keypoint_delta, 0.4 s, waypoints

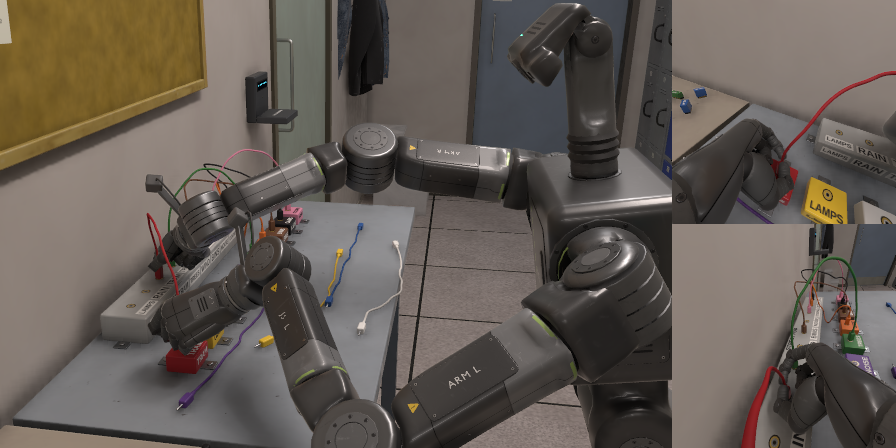R -324 486 1183, -66 74 12, 17 0 98, 0, tips 18 37 106, 23 51 107, 6 45 63, -10 43 56, -22 41 51. L -238 505 965, -34 75 57, 86 0 51, 0, tips 17 -37 106, 18 -56 109, 7 -45 63, -10 -43 56, -22 -42 51. Base. Camera 1376, 0 32 95, 100 -1 0

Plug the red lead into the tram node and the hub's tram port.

R505497500497500481504499520t499485501i493521500m500499510r500498509l501497508 L505498494517501510482501489t499515501i498485499m500501510r500501506l501503506 B500500500
